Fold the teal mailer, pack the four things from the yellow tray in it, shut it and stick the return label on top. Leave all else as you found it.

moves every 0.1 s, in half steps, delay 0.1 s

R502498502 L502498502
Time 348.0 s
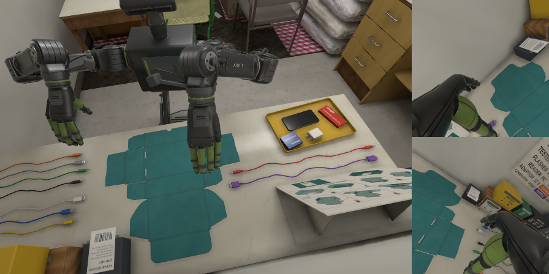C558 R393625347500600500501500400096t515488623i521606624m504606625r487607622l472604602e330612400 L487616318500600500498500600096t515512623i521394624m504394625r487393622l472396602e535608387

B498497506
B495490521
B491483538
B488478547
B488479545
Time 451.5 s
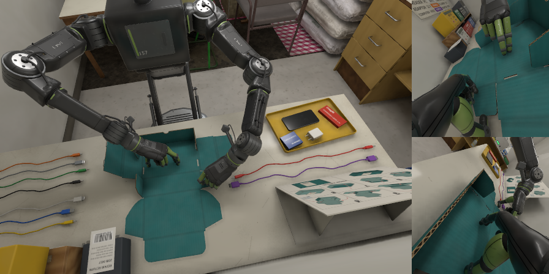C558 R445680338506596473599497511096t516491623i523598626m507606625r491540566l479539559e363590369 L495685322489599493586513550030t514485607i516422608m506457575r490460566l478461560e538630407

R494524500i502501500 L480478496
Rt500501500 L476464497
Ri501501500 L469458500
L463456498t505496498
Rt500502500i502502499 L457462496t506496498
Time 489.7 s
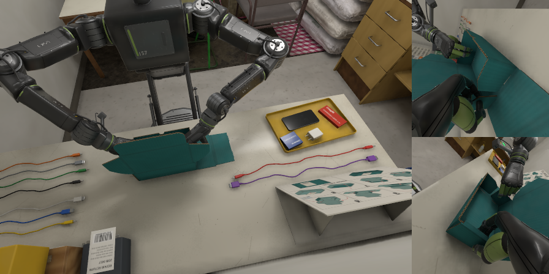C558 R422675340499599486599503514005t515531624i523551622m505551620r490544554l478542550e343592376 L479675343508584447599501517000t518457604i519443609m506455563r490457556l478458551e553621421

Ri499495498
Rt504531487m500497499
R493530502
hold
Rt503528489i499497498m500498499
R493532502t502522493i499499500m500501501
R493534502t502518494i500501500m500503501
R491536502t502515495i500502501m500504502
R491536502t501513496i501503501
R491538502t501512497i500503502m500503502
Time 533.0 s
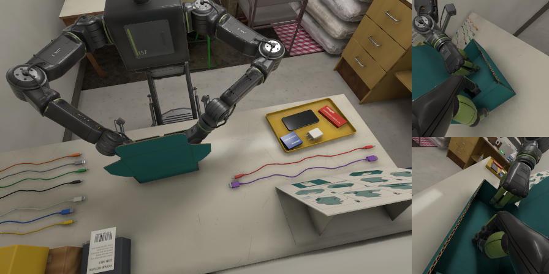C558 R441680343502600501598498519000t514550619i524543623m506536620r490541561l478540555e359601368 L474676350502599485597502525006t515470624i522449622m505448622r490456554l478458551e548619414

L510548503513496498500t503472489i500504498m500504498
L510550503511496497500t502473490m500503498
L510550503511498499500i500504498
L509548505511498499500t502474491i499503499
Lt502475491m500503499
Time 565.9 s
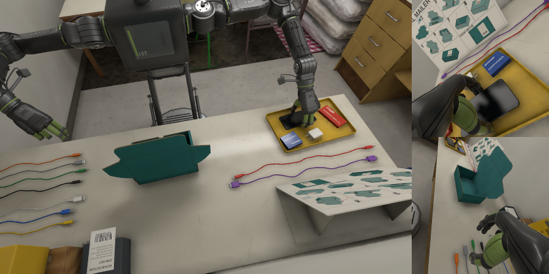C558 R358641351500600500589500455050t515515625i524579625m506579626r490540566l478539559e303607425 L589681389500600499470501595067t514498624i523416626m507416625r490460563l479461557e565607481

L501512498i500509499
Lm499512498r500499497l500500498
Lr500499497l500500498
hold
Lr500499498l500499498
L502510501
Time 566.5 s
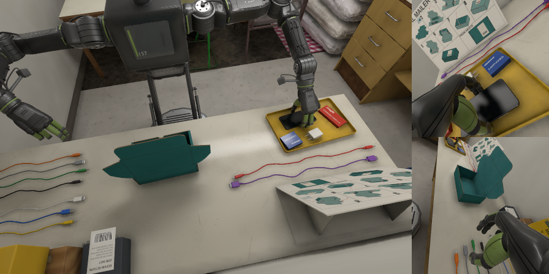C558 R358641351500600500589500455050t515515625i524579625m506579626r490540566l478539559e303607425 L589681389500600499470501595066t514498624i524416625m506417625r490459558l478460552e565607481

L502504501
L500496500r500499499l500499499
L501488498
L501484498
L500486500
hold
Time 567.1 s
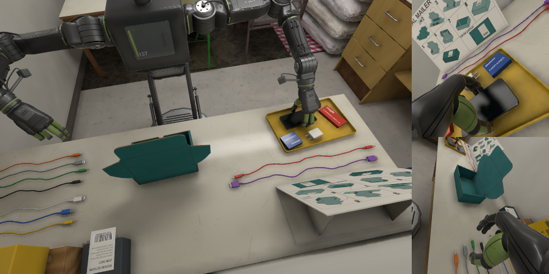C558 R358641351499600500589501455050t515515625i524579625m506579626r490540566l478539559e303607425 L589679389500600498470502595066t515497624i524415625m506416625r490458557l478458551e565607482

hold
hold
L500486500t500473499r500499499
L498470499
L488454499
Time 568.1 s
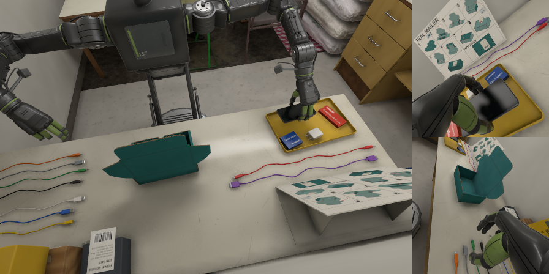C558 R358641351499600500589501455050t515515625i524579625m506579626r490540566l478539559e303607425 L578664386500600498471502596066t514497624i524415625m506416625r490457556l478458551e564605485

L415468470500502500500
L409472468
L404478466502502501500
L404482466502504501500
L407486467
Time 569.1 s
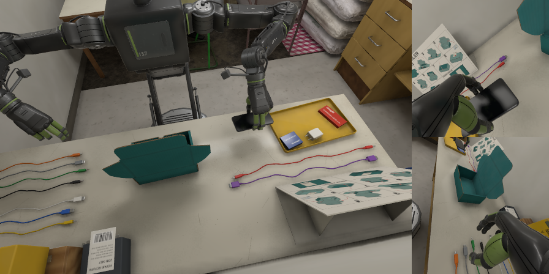C558 R358641351499600500589501455050t515515625i524579625m506579626r490540566l478539559e303607425 L529656369501600498475502597066t514497624i524415625m506416625r490457556l478458551e567610457

L415498472
L415496470500502500500
L415496472
L415494472499502502500e467502410
L415496472
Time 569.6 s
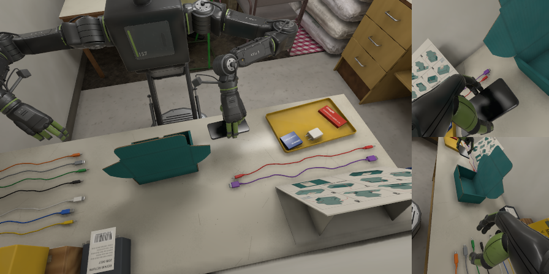C558 R358641351499600500589501455050t515515625i524579625m506579626r490540566l478539559e303607425 L505655361500600498476502597066t514497624i524415625m506416625r490457556l478458551e561613433

L415496472500502500500
L414496474
L414498474
L410500474
L408500474e426498423
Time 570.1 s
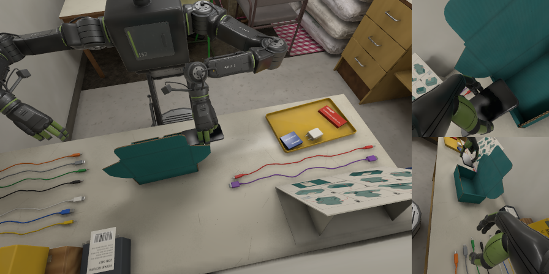C558 R358641351499600500589501455050t515515625i524579625m506579626r490540566l478539559e303608425 L480656353500600498477502597066t514497624i524415625m506416625r490457556l478458551e545615409

L410500474
L413500475
L420502475
L429506473
L439520472
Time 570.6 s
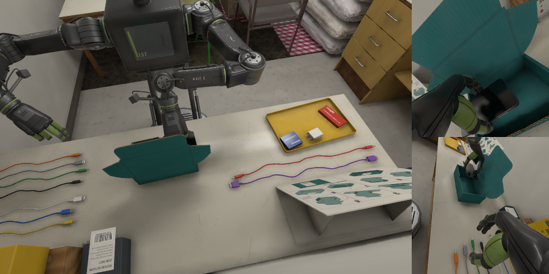C558 R358641351499600500589501455050t515515625i524579625m506579626r490540566l478539559e303608425 L457657345501600498477502597066t514497624i524415625m506416625r490457556l478458551e525616394

L447538473e446514476
L466554482
L484562491
L494566498
L498562499
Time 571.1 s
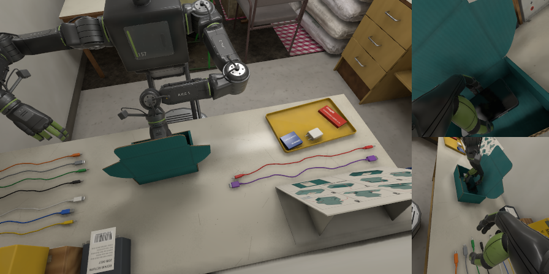C558 R358641351499600500589501455050t515515625i524579625m506579626r490540566l478539559e303607425 L448672341501600498477502597066t514497624i524415625m506416625r490457556l478458551e516624391

L502546501
L501528502
L501516502
L501508502
L501502502t501474498i498510500m501513497
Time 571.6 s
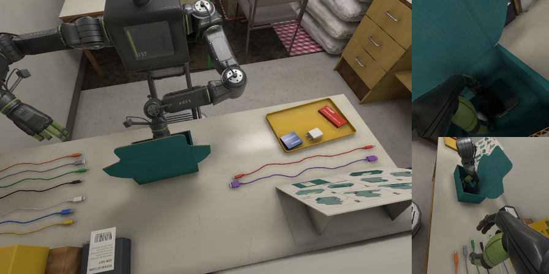C558 R358641351500600500589501455050t515515625i524579625m506579626r490540566l478539559e303607425 L448681341500600498477502597066t514497624i524415625m506416625r490457556l478458551e515628392

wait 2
Lt501487500i500505500m500507499
Lt500501500i501500500m499500500
Lt500503500i500498500m499498500
L501500502t500504500i500496500m499496500
Lt500504500i500496500m500496500e499492498
hold
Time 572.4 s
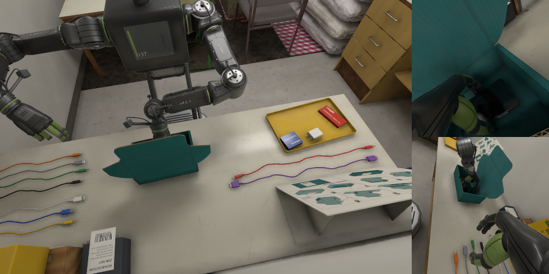C558 R358641351499600500589501455050t515515625i524579625m506579626r490540566l478539559e303607425 L448681341500600498477502597072t514499624i523412626m506412625r490457556l478458551e515628392

Lt500503500
Lt500502500
Lt500503500
hold
L501498502
L501496502
L503476503t501497500i500497500m500496500r500503510l501503508
L505440504t501498500i500499500m500498500
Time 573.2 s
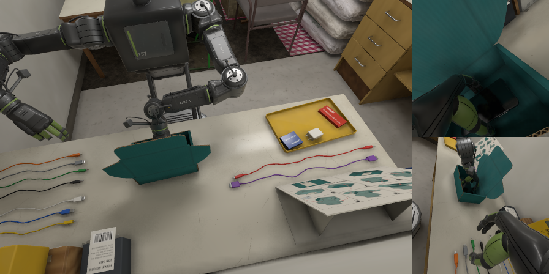C558 R358641351500600500589501455050t515515625i524579625m506579626r490540566l478539559e303607425 L448681341500600498477502597079t514504625i524410626m506410625r490457556l478459551e515627392

L512412510t501493501i500502500m500502500r500501506l501501505
L519400520t501490502i500505501m500505500r500499498l500499498
L534416528t501485501i500509500m500511499r500500497l501500497e531456507
L549446533500496500500t500501499i500503500m500504500r500501503l500500502e541470516
L563472534502486501500t500499498i500501499m500505500e542482520
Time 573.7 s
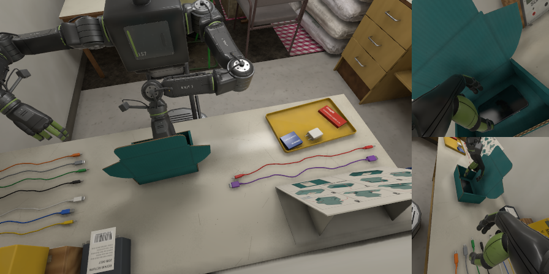C558 R358641351500600500589500455050t515515625i524579625m506579626r490540566l478539559e303607425 L454659345500600497477503597060t515490626i524415626m506416625r490460562l479461556e523617393

L572486533502474501500t500498499i500503500l500500503
L575492530502466501500t500497500m500505500r500499500
L572494525502464501500t500497500m500501500r500499500e533496522
L571496522502462499500t500495500i500502500m500503500r500500499e532478519
L571496522502462499500t501485498i500506499m500506499r500500497l500500498e530458519
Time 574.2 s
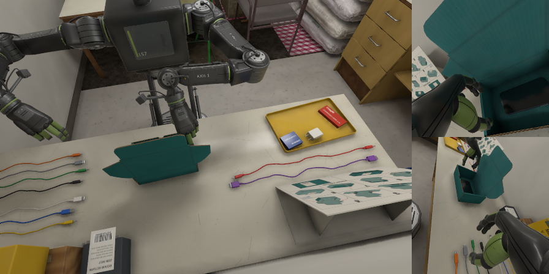C558 R358641351500600500589501455050t515515625i524579625m506579626r490540566l478539559e303607425 L473656353500600499451501587055t515490625i524419626m506419625r490460566l479461559e534614400

L571498522502464501500t500498500i500502500m500501500r499500500l500500501e533452522
Re501498498 L574496523502464501500t500503500i500498500m500497500r500500501l500500501e534454528
L580496525502464501500r500500502e538454536
L589498529500464500500i500498500e541452545
L595498531500464500500e545470552
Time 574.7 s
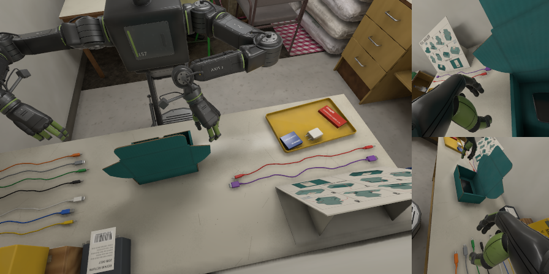C558 R358641351500600500589501455050t515515625i524579625m506579626r490540566l478539559e303607425 L494656358500600500424500565053t515487625i524419626m506419625r490460566l479461560e545601409

L598498534500464500500e546492557
L600500535502464501500e545502561
L603500533501466498500
L603500533501466498500
L601500533500468500500
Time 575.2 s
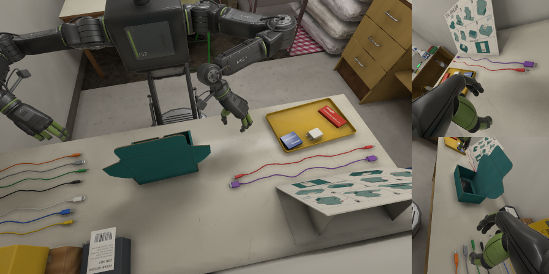C558 R358641351500600500589501455050t515515625i524579625m506579626r490540566l478539559e303607425 L521656367500600500407500536053t515487625i524419626m506419625r490460566l479461560e558601427

L601500533500468500500
L601500533501468498500e523504558
L601502533501470498500e519500557
L601502533500472500500
L601502533500472500500
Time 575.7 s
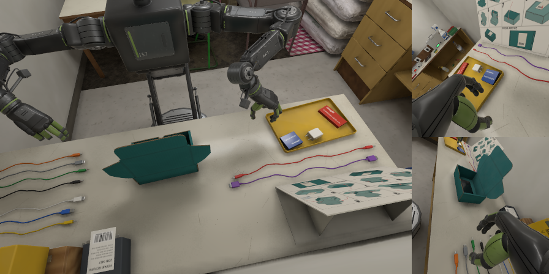C558 R358641351499600500589501455050t515515625i524579625m506579626r490540566l478539559e303608425 L549657375500600500400500507053t515487625i524419626m506419625r490460566l479461560e564603444

L601504533500472500500
L600502530500472500500
L600502530501474498500
L600504530501474498500e504502528
L601506531499474498500e502498523
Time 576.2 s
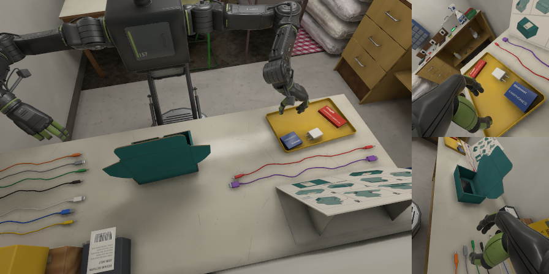C558 R358641351499600500589501455050t515515625i524579625m506579626r490540566l478539559e303607425 L577658384499600500402499481053t515488625i524419626m506419625r490460566l479461560e567605454

L601504531499476498500
L600504530500478500500
L600506530500478500500
L600506530499478498500
L598506528499480498500
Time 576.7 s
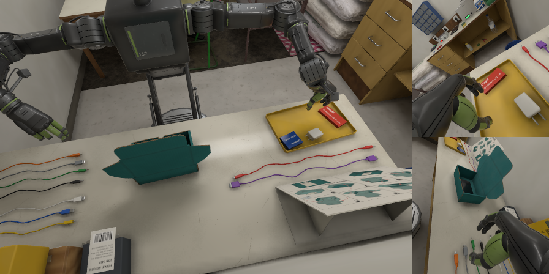C558 R358641351499600500589501455050t515515625i524579625m506579626r490540566l478539559e303607425 L606660392499600500409499459053t515488625i524419626m506419625r490460566l479461560e567606456

L598506528501482498500
L575504521501486498500
L535500510
L506498500499498498500
L496496499
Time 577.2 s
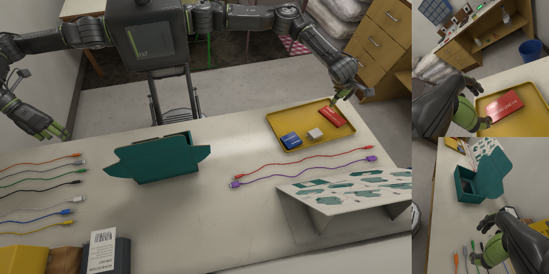C558 R358641351499600500589501455050t515515625i524579625m506579626r490540566l478539559e303607425 L624662397500600500414500448053t515488625i524419626m506419625r490460566l479461560e566607451

hold
L501518490
L504552470500502500500
L506570464
L504566478
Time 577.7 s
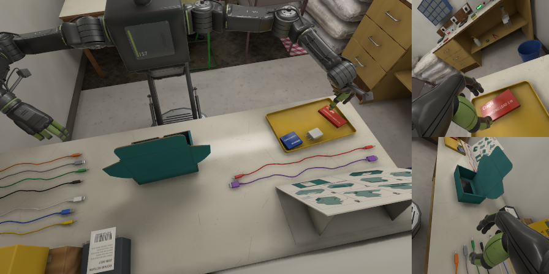C558 R358641351499600500589501455050t515515625i524579625m506579626r490540566l478539559e303607425 L625669393500600500414500449053t515488625i524419626m506419625r490460566l479461560e565610444

L500550494
L499534502
L499518504
L498506501m500501500
L498500499
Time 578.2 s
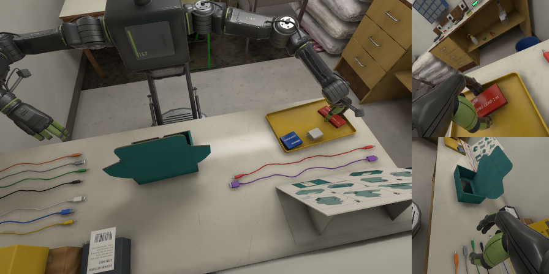C558 R358641351499600500589501455050t515515625i524579625m506579626r490540566l478539559e303607425 L625680391500600500414500449054t515488625i524419626m506419625r490460566l479461560e564613442

hold
Lt500495500i500505500m500505500
hold
Li500505500m500505500
Lt500499500i500501500m500500501
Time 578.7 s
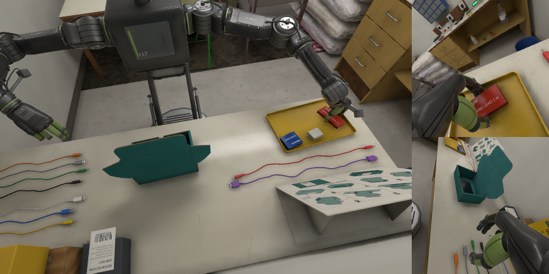C558 R358641351499600500589501455050t515515625i524579625m506579626r490540566l478539559e303607425 L625680391500600500414500449047t515485625i524423626m506423625r490460566l479461560e564613442

Lt500493499i500503499m500502499r500500499l500500499
Lt501486498i499506499m500506499r500500497l501500497
Lt501482497i499509499m500508498
Lr500500497
Lt501482497i499510499m500509498r500500497l501500497
hold
Lr500500497
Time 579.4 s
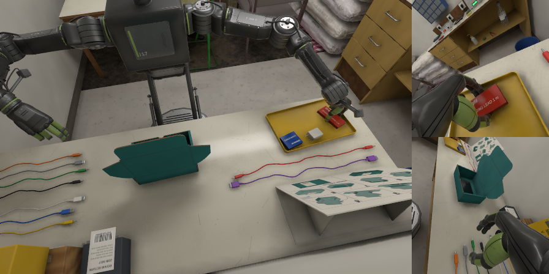C558 R358641351499600500589501455050t515515625i524579625m506579626r490540566l478539559e303607425 L625680391500600500414500449044t515483624i523424626m506423625r490460562l479461556e564613442

Lr500500497l500500498
hold
hold
Lr500499498l500499498
L499496502
hold
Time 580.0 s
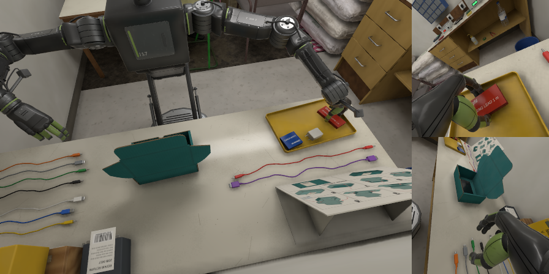C558 R358641351499600500589501455050t515515625i524579625m506579626r490540566l478539559e303607425 L625680391500600500414500449044t515483624i523424626m507424625r491459557l479460552e564613442

Lr499499499l500499499
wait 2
L498482501r500498499l500499500e501486502
L496464501500502500500
L485444500500510500500
L474434497500518500500
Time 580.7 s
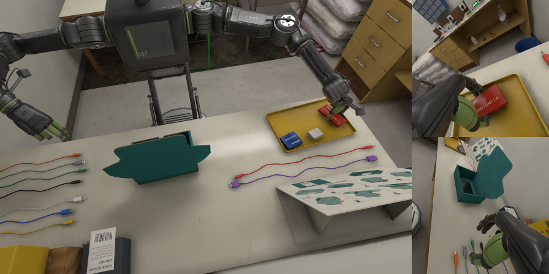C558 R358641351499600500589501455050t515515625i524579625m506579626r490540566l478539559e303607425 L625675391500600500413500450044t515483624i523424626m507424625r490457556l478458551e565610445

L460442493500526500500
L447458489500530500500
L433468485500534500500
L424472481499536502500
L419476479499536502500
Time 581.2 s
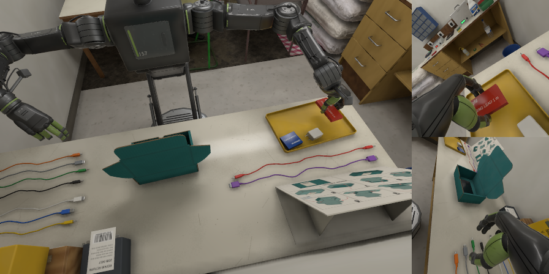C558 R358641351499600500589501455050t515515625i524579625m506579626r490540566l478539559e303607425 L610663388501600500403500476044t515483624i523424626m507424625r490457556l478458551e567607457

L414480480500536500500
L410482479500536500500
L408484478499536502500
L408486478501536502500
L407488476502536501500
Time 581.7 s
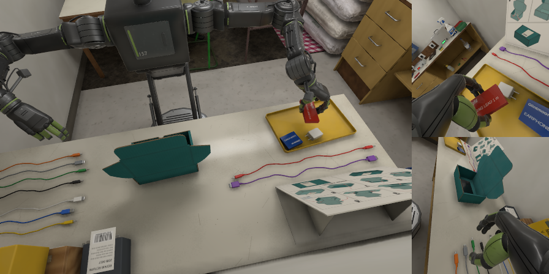C558 R358641351499600500589501455050t515515625i524579625m506579626r490540566l478539559e303607425 L586658382500600500400500510044t515483624i523424626m507424625r490457556l478458551e567607461

Re500502500 L403492475500536500500e499492487
L403492475499534502500
L403492475499534502500
L401496474499536502500
L399496474500536500500
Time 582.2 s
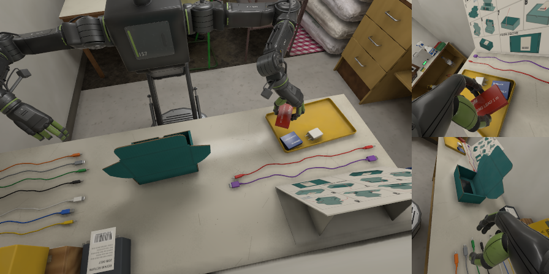C558 R358641351499600500589501455050t515515625i524579625m506579626r490540566l478539559e303607425 L559656375500600500409500542044t515483624i523424626m507424625r490457556l478458551e567605456

L399496474500536500500
L399496474501536502500e491486452
L401496474501534502500
L401496474500532500500
L401498474500532500500
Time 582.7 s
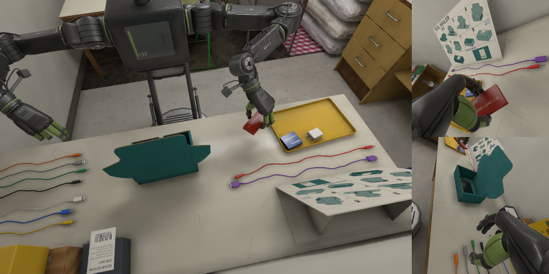C558 R358641351499600500589501455050t515515625i524579625m506579626r490540566l478539559e303607425 L532655368500600500429500570044t515483624i523424626m507424625r490457556l478458551e564603441

L401498474499532502500
L401496474499530502500
L401496474500528500500e466490428
L402498472500526500500e459484426
L402498472499522502500
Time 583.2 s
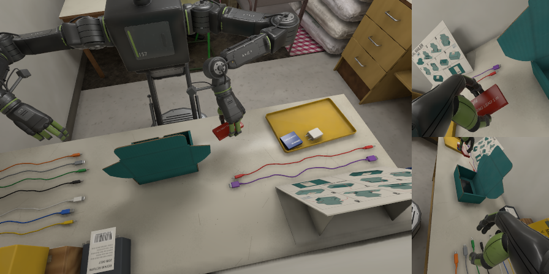C558 R358641351499600500589501455050t515515625i524579625m506579626r490540566l478539559e303607425 L504655360501600501451500587044t515483624i523424626m507424625r490457556l478458551e555601422

L402498472499520502500
L402498470498520501500
L404500473498518499500
L404500473500516500500e434492438
L402500470499516502500
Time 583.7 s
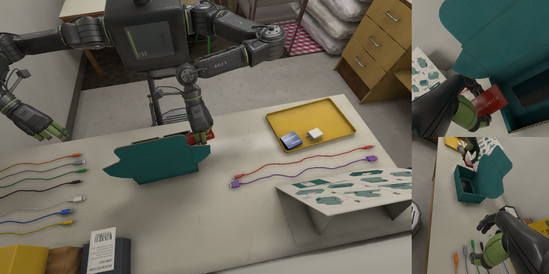C558 R358641351499600500589501455050t515515625i524579625m506579626r490540566l478539559e303607425 L476656352501600500468500595044t515483624i523424626m507424625r490457556l478458551e538600403

L405500469498514501500
L409508470499510502500
L421528469t502482497i500509499m499509498
L439550474498502499500e436524467
L465568484
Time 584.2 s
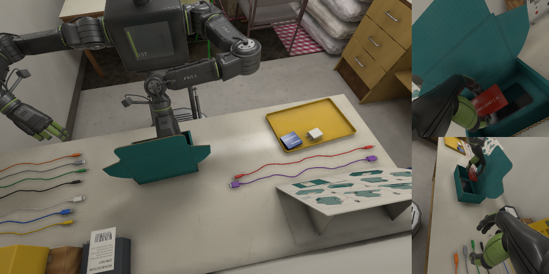C558 R358641351499600500589501455050t515515625i524579625m506579626r490540566l478539559e303607425 L452661343500600501477499597044t515483624i524424626m506424625r490457556l478458551e518604390

L485576494
L498564499
L502542501
L501524502
L501514502
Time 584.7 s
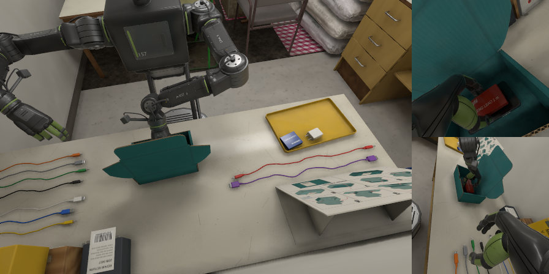C558 R358641351499600500589501455050t515515625i524579625m506579626r490540566l478539559e303607425 L448677341500600500478500597044t516483624i524424626m506424625r490457556l478458551e514613389

hold
L501500502
hold
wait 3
L503498503
hold
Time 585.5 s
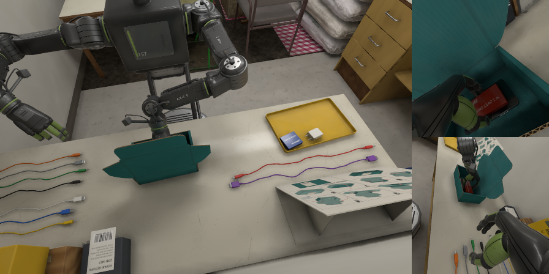C558 R358641351500600500589501455050t515515625i524579625m506579626r490540566l478539559e303607425 L448678341500600500478500597044t516483624i524424626m506424625r490457556l478458551e515614389

hold
hold
Lt500491499i500505499m500505499
Lt499500500i500501500m500501500
L501496502t500502500i500498500m500498500
Lt500504500i500495500m500496500
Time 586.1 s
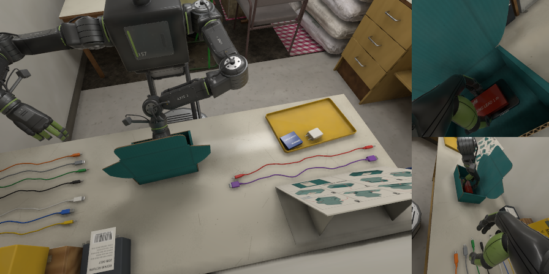C558 R358641351499600500589501455050t515515625i524579625m506579626r490540566l478539559e303607425 L448678342500600500478500597047t515486625i524423626m506423626r490457556l478458551e515614389

Lt500504500i500493500m500494500r500501502l500501501
Li500495500r500503503l500500503
Lt500501500i500498500r500502506l500501504
Lr500501504
Ll501502505
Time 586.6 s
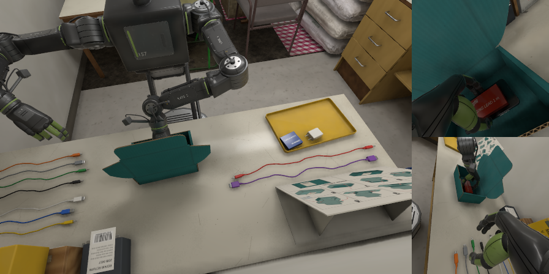C558 R358641351500600500589501455050t515515625i524579625m506579626r490540566l478539559e303607425 L448678342500600500478500597056t515489625i524417626m506417625r490459561l478459555e515614389

Lr500500502l501502503
Li500501500r500500502l501501503
L501496502r500500502l500500502
L503476503r500500502e502484501
Re500500500 L505440505r500500502l500500501e506460500
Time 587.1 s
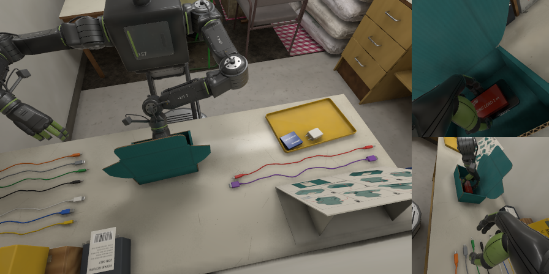C558 R358641351500600500589501455050t515515625i524579625m506579626r490540566l478539559e303606425 L448676342500600500478500597056t515489625i524418626m506417625r490460564l478461559e515612389

L515414513r500500502e519450507
L531408523e537448517
L550420531t500495500i500504500m500505500
L573458537502498501500
L589484540502496501500i500504500m500505500
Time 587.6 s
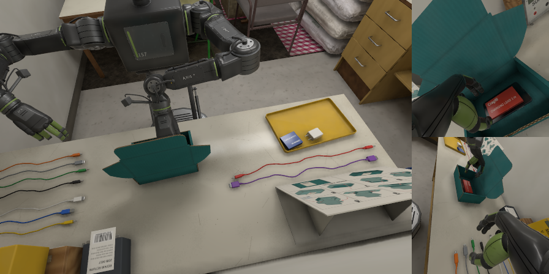C558 R358641351500600500589500455050t515515625i524579625m506579626r490540566l478539559e303607425 L459657348500600500477500597050t515486625i524421626m506421626r490460566l478461560e527601395

L597492540500494500500t500495499i499503499m500502499
L599494539500492500500t499500500i500501500m500501500e581494565
L600494537500492500500t499500500e577494572
L603494531500494500500e569500578
L604498528502494499500e566502583
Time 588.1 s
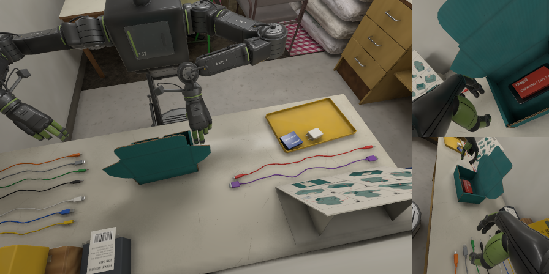C558 R358641351500600500589500455050t515515625i524579625m506579626r490540566l478539559e303607425 L486656357500600499471501596045t515484624i524423626m506423625r490460566l478461560e549601414

L606498524502494499500
L605500519500494500500
L605500517500494500500
L605500517500494500500
L606500515500494500500
